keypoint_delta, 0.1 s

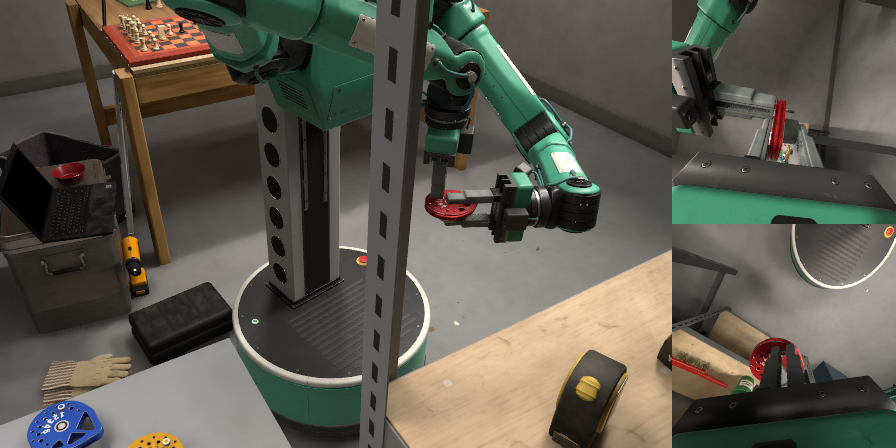R 169 520 834, 0 100 -1, 26 1 97, 8. L 193 549 815, -100 0 -5, 0 100 0, 32. Camera 666, 0 58 82, 100 0 0

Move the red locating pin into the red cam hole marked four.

R500492500502499507498499492 L500501500500468500500532500
